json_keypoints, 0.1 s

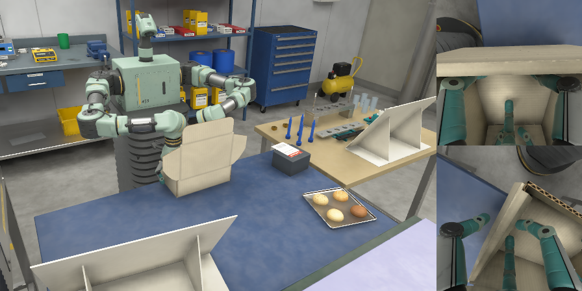R 523 -92 32, 0 0 -100, 1 100 0, 44, tips 0 -46 147, 18 11 148, -19 12 148. L 516 53 17, -1 -1 -100, 87 49 -1, 80, tips 0 48 146, 41 -24 146, -42 -25 147. Base. Camera 1528 -531 764, -75 47 -47, 51 86 4
{"right": {"points": [522.9, -92.3, 151.6, 522.5, -124.1, 31.6, 523.4, -60.4, 31.6], "thumb": [0.0, -45.9, 146.9], "index": [17.7, 11.0, 147.7], "middle": [-19.3, 12.2, 147.7]}, "left": {"points": [516.5, 54.2, 137.4, 559.7, 77.8, 17.0, 472.0, 28.7, 17.9], "thumb": [0.0, 48.3, 146.5], "index": [41.4, -24.2, 146.5], "middle": [-41.8, -24.6, 146.8]}, "base": [0.0, 0.0, 0.000]}

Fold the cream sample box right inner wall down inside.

{"right": {"points": [524.0, -96.5, 148.2, 523.8, -118.0, 28.2, 524.4, -75.2, 28.2], "thumb": [0.0, -30.9, 143.9], "index": [4.7, 2.0, 139.7], "middle": [-6.3, 3.2, 139.7]}, "left": {"points": [514.8, 55.0, 128.4, 559.2, 79.6, 8.4, 470.2, 30.6, 8.4], "thumb": [0.0, 48.5, 146.5], "index": [44.1, -22.2, 147.5], "middle": [-39.8, -27.6, 146.8]}}
